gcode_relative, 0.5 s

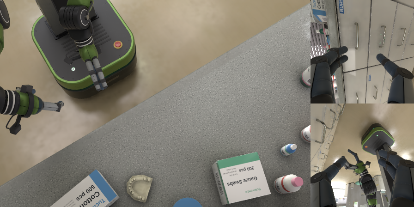R 551 -261 224, -27 32 -91, -77 -64 0, 74, tips 0 -46 145, 12 45 146, -12 45 147. L 537 -93 86, 91 -16 -38, -37 7 -93, 66, tips 0 42 145, 12 -41 147, -12 -41 146. Camera 989 -164 1102, -28 18 -94, 54 84 0

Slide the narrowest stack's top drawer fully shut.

M2
